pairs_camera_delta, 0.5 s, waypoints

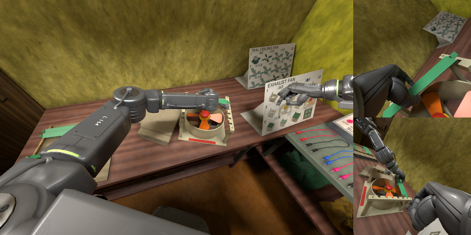R 404 -56 486, -27 53 80, -60 -74 29, 0, tips 18 37 68, 15 40 104, 5 36 63, -8 34 56, -18 32 50. L 169 -96 683, 6 33 94, -15 94 -32, 13, tips 13 -22 104, 13 -56 105, 6 -38 54, -8 -35 48, -18 -34 44. Base. Head 14 49. Camera 1412, 0 -66 -75

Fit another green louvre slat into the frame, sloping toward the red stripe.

R: position x=+0 y=+0 z=+0 rotation rx=+0.0 ry=+0.1 rz=+0.0 thumb thumb_x=+0 thumb_y=+0 thumb_z=+1 index index_x=+0 index_y=+0 index_z=+1 middle middle_x=+0 middle_y=+0 middle_z=+0 ring ring_x=+0 ring_y=+0 ring_z=+0 little little_x=+0 little_y=+0 little_z=+0 | L: position x=-1 y=+6 z=+10 rotation rx=+1.0 ry=-0.8 rz=+0.0 grip=-13 thumb thumb_x=+1 thumb_y=-8 thumb_z=-2 index index_x=+1 index_y=+8 index_z=-2 middle middle_x=+0 middle_y=+0 middle_z=+0 ring ring_x=+0 ring_y=+0 ring_z=+0 little little_x=+0 little_y=+0 little_z=+0 | base forward=+0 left=+0 turn_left=+0.0
